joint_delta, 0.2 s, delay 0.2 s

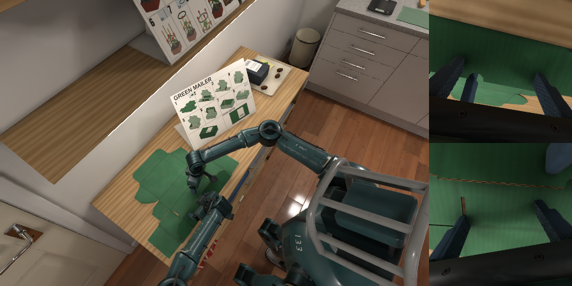R joints 91 8 -103 64 96 -79 39, 546 -25 865, 1 0 -100, -28 96 0, 90. L joints 98 28 -109 116 57 -73 95, 472 66 895, 52 -2 -85, 3 100 0, 96. Torso joints 350. Base. Camera 247 281 1863, 30 -44 -85, -83 -55 0

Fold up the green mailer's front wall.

R491496495492496507492501 L492499497488498511493500 T499 B500500500
